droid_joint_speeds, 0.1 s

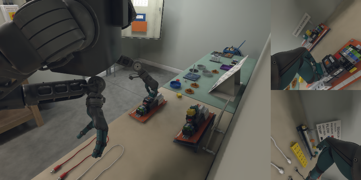R joints -60 12 -50 132 -85 -105 52, 34 -193 213, -34 -61 -72, 89 -45 -4, 96, tips 15 -12 123, 21 106 124, 4 106 125, -13 107 122. L joints -63 10 21 129 41 -31 -51, 195 377 112, 12 26 -96, -91 40 0, 19, tips 12 -23 124, 15 -68 124, 6 -45 63, -10 -43 56. Torso joints 598. Base. Camera 284 -536 687, -19 84 -51, 97 24 2

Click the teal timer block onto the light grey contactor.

[0.00, 0.00, 0.00, -0.01, 0.00, 0.00, 0.01, 0.00, 0.000, 0.000, 0.000, 0.000, 0.000, 0.000, 0.000, 0.000, 0.000, 0.000, 0.000, 0.000, -0.04, -0.03, 0.03, 0.12, -0.04, -0.07, 0.05, 0.96, 0.000, 0.000, 0.000, 0.000, 0.000, 0.000, 0.000, 0.000, 0.000, 0.000, 0.000, 0.000, 0.002, 0.000, 0.000, 0.00]
